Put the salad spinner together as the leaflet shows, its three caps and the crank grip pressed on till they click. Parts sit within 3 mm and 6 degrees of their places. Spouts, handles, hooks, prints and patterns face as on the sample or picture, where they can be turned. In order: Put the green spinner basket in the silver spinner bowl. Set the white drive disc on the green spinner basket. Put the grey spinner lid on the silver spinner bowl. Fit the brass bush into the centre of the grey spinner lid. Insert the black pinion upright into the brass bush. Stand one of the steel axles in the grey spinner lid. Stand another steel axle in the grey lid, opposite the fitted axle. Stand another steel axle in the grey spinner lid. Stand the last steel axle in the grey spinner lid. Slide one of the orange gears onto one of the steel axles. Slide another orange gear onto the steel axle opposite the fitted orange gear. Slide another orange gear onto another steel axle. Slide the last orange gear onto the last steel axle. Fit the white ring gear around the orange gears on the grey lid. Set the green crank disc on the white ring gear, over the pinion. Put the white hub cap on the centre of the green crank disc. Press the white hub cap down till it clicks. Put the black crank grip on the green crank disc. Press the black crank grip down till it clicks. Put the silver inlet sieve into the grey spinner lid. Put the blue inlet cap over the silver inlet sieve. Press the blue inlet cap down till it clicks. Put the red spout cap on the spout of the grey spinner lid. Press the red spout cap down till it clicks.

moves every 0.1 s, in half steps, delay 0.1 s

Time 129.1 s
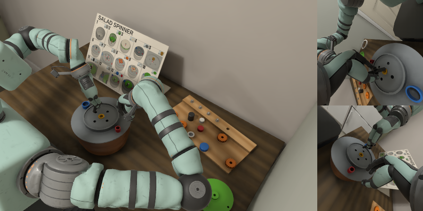C548 R480676393500600500432500574026t512520605i520559605m505559605e527655315 L453673402520597515449497586011t513480605i513450606m506463555e382648463

L497500495510528479500
L498502496510526479500
L497504497508526478500
L497506497505528478500e485550495
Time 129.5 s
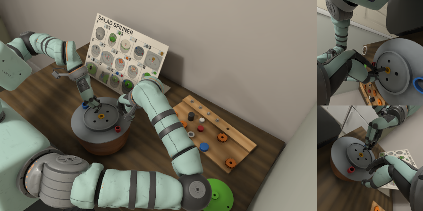C548 R480676393500600500432500574026t512520605i520559605m505559605e527655315 L454673401539591517467497594011t513480605i513450606m506463555e381654463

L496506499505528478500
L494508500505526478500
L494508500503524479500
L497504500502516486500
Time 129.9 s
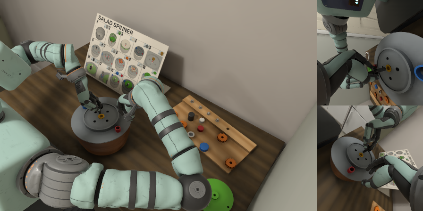C548 R480676393500600500432500574026t512520605i520559605m505559605e527655315 L454675401556582510487496599011t513480605i513450606m506463555e377664462

hold
hold
hold
hold
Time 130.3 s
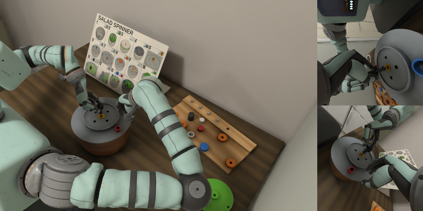C548 R480676393500600500432500574026t512520605i520559605m505559605e527655315 L454675401562578507494496600011t513480605i513450606m506463555e375668461

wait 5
L496498499
hold
hold
hold
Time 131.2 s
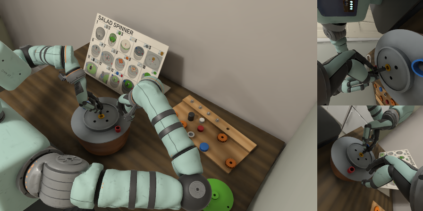C548 R480676393500600500432500574026t512520605i520559605m505559605e527655315 L454675401562578507494496600011t513480605i513450606m506463555e375668461

L500500497500488503500
L500504494500478503500
L500508494499480502500
L498508496499488502500
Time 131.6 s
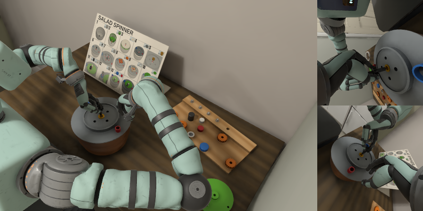C548 R480676393500600500432500574026t512520605i520559605m505559605e527655315 L454677401560579513484496599011t513480605i513450606m506463555e376667462

L497504497500494500500
hold
hold
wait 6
L497496500500502497500
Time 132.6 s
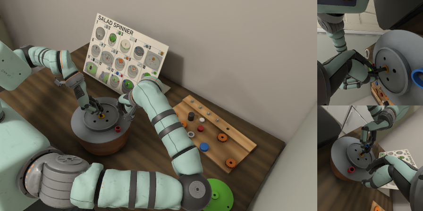C548 R480676393500600500432500574026t512520605i520559605m505559605e527655315 L454678401559579515480496598011t513480605i513450606m506463555e376668461

L497496500498506493500
L498498499
hold
L498500499
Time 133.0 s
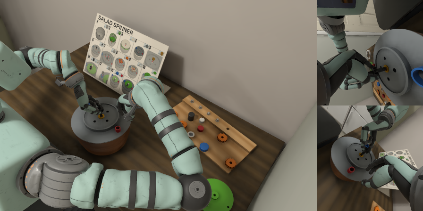C548 R480676393500600500432500574026t512520605i520559605m505559605e527655315 L454678401562578513482498598011t513480605i513450606m506463555e374670461

L498502499
L498504499
L498504499
L497502500
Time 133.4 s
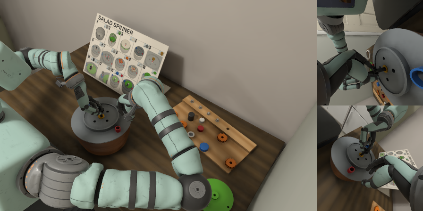C548 R480676393500600500432500574026t512520605i520559605m505559605e527655315 L454679401562578513482498598011t513480605i513450606m506463555e374670461

hold
Lt501492499m500500499
hold
hold
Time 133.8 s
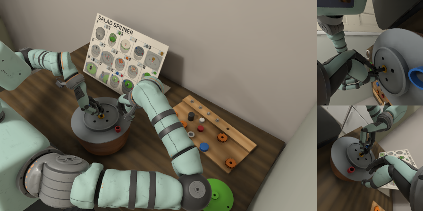C548 R480676393500600500432500574026t512520605i520559605m505559605e527655315 L454679401562578513482498598011t513480605i513450606m506463555e374671461

hold
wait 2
L497500497
L497504497
L498506499
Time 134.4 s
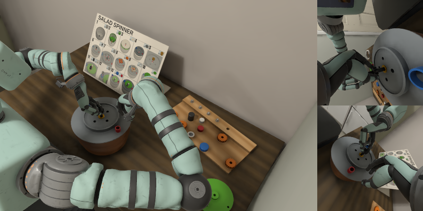C548 R480676393500600500432500574026t512520605i520559605m505559605e527655315 L454680401562578513482498598011t513480605i513450606m506463554e374671461

L498508499
L498508499e497518495
L497508500
L497508500
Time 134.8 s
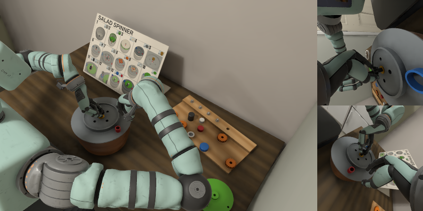C548 R480676393500600500432500574026t512520605i520559605m505559605e527655315 L454681401562578513482498598011t513480605i513450606m506463554e373674460

L498508499
L498506499
L496506499
L496506499
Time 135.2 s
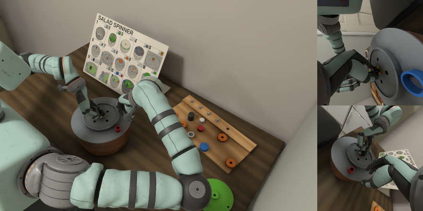C548 R480676393500600500432500574026t512520605i520559605m505559605e527655315 L454684401562578513482498598011t513480605i513450606m506463554e373675459

L498502499
hold
hold
hold
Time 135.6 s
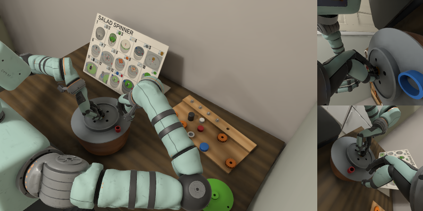C548 R480676393500600500432500574026t512520605i520559605m505559605e527655315 L454685401562578513482498598011t513480605i513450606m506463554e372676459

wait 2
L498498499
L498500499t501494499i501506498
Lt500498500i500502500
Lt500501500i500499500
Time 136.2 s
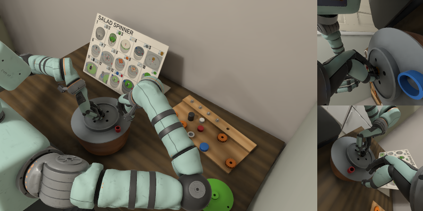C548 R480676393500600500432500574026t512520605i520559605m505559605e527655315 L454685401562578513482498598011t513480605i513450606m506463554e372676459

Lt500501500i500499500
Lt500502500i500498500
Lt500502500i500497500
Lt500505500i500493500m500500501
Lt500508499i500487499m500499503
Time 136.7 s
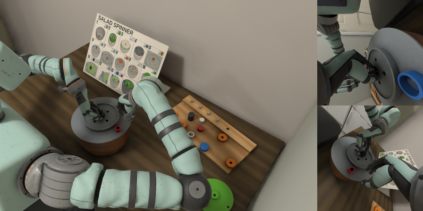C548 R480676393500600500432500574026t512520605i520559605m505559605e527655315 L454685401562578513482498598015t513483605i513448606m506463554e372677459

Lt500505499i500490499m500500504
Lt500501500m500500505
Lt500498500m500501504
Lm500501504
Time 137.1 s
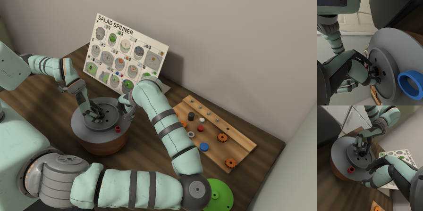C548 R480676393500600500432500574026t512520605i520559605m505559605e527655315 L454685401562578513482498598026t513488604i513436605m506463559e372677459

hold
Lt500499500
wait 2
L497470500500498500500
L496446502497496503500
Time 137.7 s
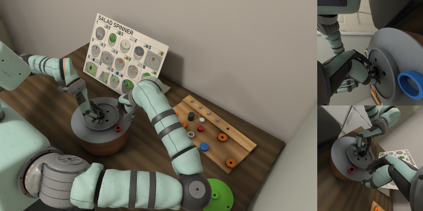C548 R480676393500600500432500574026t512520605i520559605m505559605e527655315 L454685401562578513482498598024t513486604i513436605m506464562e372677459

L491446513497486510500
L482458530496476517500
L473478550493472520500
L467496564492470522500
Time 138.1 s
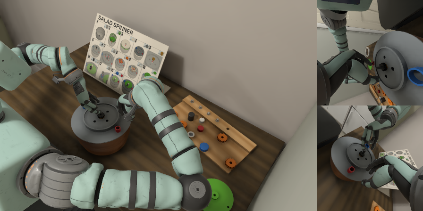C548 R480676393500600500432500574026t512520605i520559605m505559605e527655315 L452675405554582517472498596024t513486604i513436605m506464562e373664463

L463502568490470521500e441482510
L463502571490472518500
L463504571490472518500
L464504569489472519500
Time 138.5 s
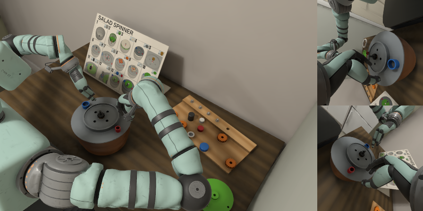C548 R480676393500600500432500574026t512520605i520559605m505559605e527655315 L445676418538590521454499589024t513486604i513436605m506464562e360659466

L464504569487472518500
L463504571487470518500
L463502571486470517500
L463502571484472515500
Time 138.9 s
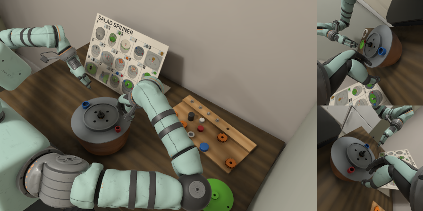C548 R480676393500600500432500574026t512520605i520559605m505559605e527655315 L437677434521596518436500577024t513486604i513436605m506464562e346654465

L463504571485472514500
L463504571485472514500
L465502568484472513500
L469504558484474510500
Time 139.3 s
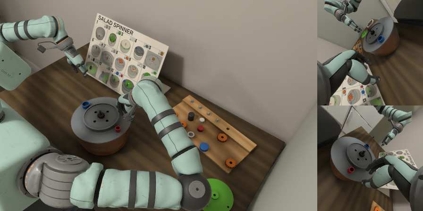C548 R480676393500600500432500574026t512520605i520559605m505559605e527655315 L428679450507599509420500560024t513486604i513436605m506464562e336650463

L481502534492486506500
L494498510499496502500
hold
hold
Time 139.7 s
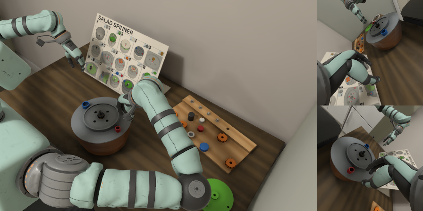C548 R480676393500600500432500574026t512520605i520559605m505559605e527655315 L423680460500600500412500548024t513486604i513436605m506464562e333649462

hold
hold
hold
L500498497
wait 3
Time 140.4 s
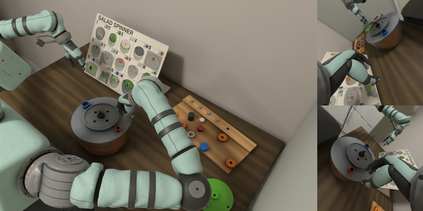C548 R480676393500600500432500574026t512520605i520559605m505559605e527655315 L423680460500600500412500548024t513486604i513436605m506464562e333649462

Ri500501500
Rt500493501i499509502m499493497
Rt500482501i496520501m499484482
Rt501474499i496525499m500479467
Rt501477498i495520497m500487465
Ri496511497m501496479
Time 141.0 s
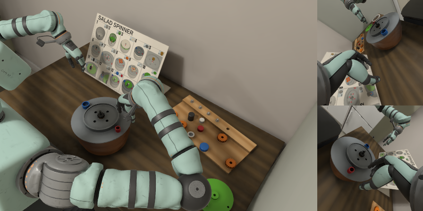C548 R480676393500600500432500574043t512504606i517578607m504542587e527655315 L423680460500600500412500548024t513486604i513436605m506464562e333649462

Rt500493498m501499492
Rm500499496
hold
R509502508500508500500t500510501i500495501
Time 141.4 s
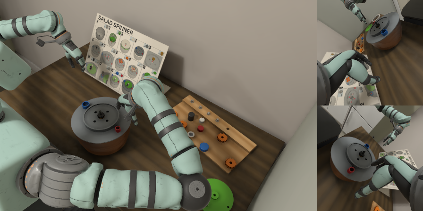C548 R480676393500600500432500574060t513490603i513589604m505537565e527655315 L423680460500600500412500548024t513486604i513436605m506464562e333649462

R530510526499522502500t500516501i500489501m500500499
R547518538498530506500t500516501i500489501
R551520541498534506500t499513500i499488500
R552518544497536503500t499514500i499488500
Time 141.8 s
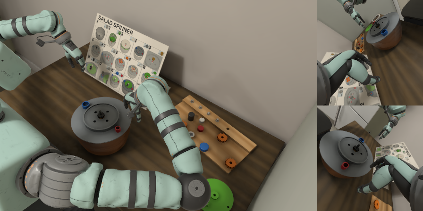C548 R484678397499600499441500580044t513501604i513580605m505536563e526656316 L423680460500600500412500548024t513486604i513436605m506464562e333649462

R550518543497536503500t500514500i500488500
R550518543499536504500t500512500i500488500
R553518543500534506500t500508500i500488500e495522522
R553520543500534506500t500501499i500496499m500500499
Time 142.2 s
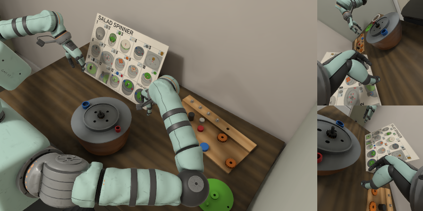C548 R497683408493600497467501594019t512519605i513564605m505536563e526658320 L423680460500600500412500548024t513486604i513436605m506464562e333649462

R553520543500536503500t501510497i501487497m500500498
R553520543500536503500t501500500i500498500m500501500
R550520543502536504500t501507499i501492499m500500499
R550518543502536504500t500497501i500503501m500500501
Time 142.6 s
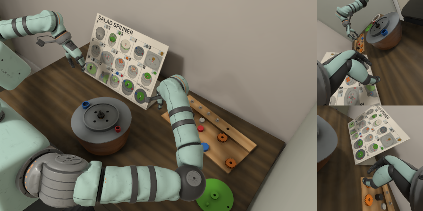C548 R507688417489599498490501599007t513525603i513554604m505536561e525661325 L423680460500600500412500548024t513486604i513436605m506464562e333649462

R553518543502536504500t500503499i500496499
R551518541502536504500t499497501i499503501
R551518541502536504500
R553518543503534503500
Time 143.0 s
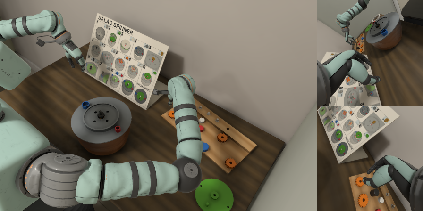C548 R520693428484599502520501598005t513526603i513552604m505536562e524664332 L423680460500600500412500548024t513486604i513436605m506464562e333649462

R550520543505534504500
R550518543505536504500
R551518541505536504500
R551518541505536504500
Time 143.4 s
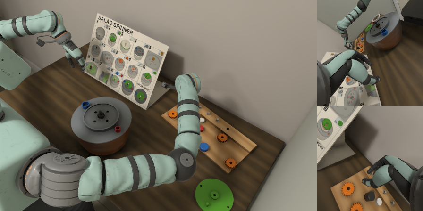C548 R530698437482598508542501591009t513524604i513555605m505536562e521665341 L423680460500600500412500548024t513486604i513436605m506464562e333649462

R550520543503536503500
R541524535504534501500
R529532522504532501500
R515526510504524501500 L500496497
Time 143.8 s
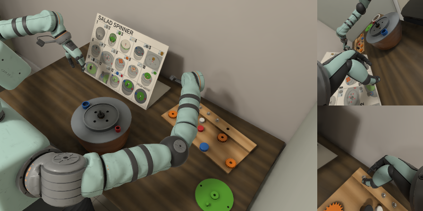C548 R543704448481597515567501575009t512524604i513555605m505536562e516666351 L423680460500600500412500548024t513486604i513436605m506464562e333649462

R504510501
hold
hold
hold
